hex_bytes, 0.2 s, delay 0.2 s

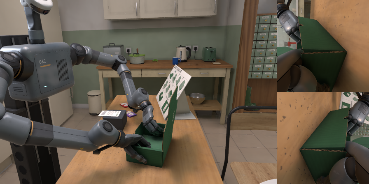R 10 498 684, 63 73 -26, 38 1 93, 3, tips 14 36 122, 24 55 124, 6 57 123, -14 57 121. L 87 493 895, 67 71 -21, 31 0 95, 5, tips 16 -38 122, 25 -58 124, 6 -59 123, -14 -60 120. Base. Camera 522, -1 30 95, 100 3 0

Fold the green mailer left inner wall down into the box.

800800800800800800FEA80080080080080080080080080080080080082D7F982D800800800FE87FE81280C80080C7FF80080180C800800800800800800
